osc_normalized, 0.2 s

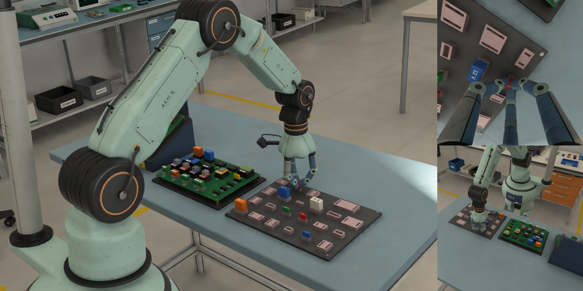R 535 -19 22, -1 0 -100, 100 0 -1, 1, tips 0 -10 146, 5 5 144, -6 5 144. Base. Camera -464 -789 740, 62 66 -43, 69 -71 -9

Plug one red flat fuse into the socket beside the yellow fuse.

[-0.012, 0.019, 0.069, 0.000, 0.000, 0.000, 0.83, 0.000, 0.000, 0.000, 0.003, -0.009, 0.003, 0.000, 0.000, 0.000, 0.000, 0.000, 0.000]
